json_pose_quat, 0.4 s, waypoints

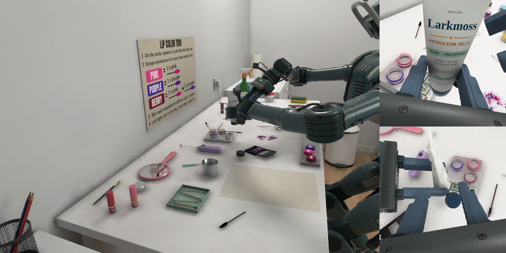R 540 68 181, 65 39 -66, 54 -84 4, 42. L 582 102 128, 46 -81 -37, -88 -47 -5, 40. Base. Camera 296 1169 458, 40 -86 -32, -91 -41 -5
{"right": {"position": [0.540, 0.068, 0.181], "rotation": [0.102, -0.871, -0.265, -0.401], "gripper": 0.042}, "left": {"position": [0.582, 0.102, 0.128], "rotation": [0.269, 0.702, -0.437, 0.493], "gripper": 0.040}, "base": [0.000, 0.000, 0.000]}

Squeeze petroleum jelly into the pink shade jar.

{"right": {"position": [0.546, 0.070, 0.185], "rotation": [0.112, -0.877, -0.234, -0.404]}, "left": {"position": [0.585, 0.096, 0.130], "rotation": [0.270, 0.681, -0.452, 0.509], "gripper": 0.030}, "base": [-0.001, 0.000, 0.000]}
